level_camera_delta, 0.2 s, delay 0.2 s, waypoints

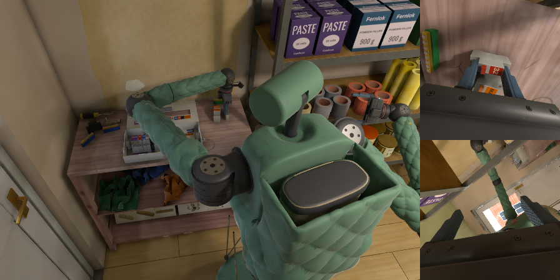R 616 867 1056, -99 -5 13, -10 92 -37, 110. L 67 1076 1328, 0 100 1, 12 1 -99, 44. Base. Camera 1139, -2 71 71, 100 2 0

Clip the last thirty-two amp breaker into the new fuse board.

R499500500499500500500 L500487501499500499488 B500500500
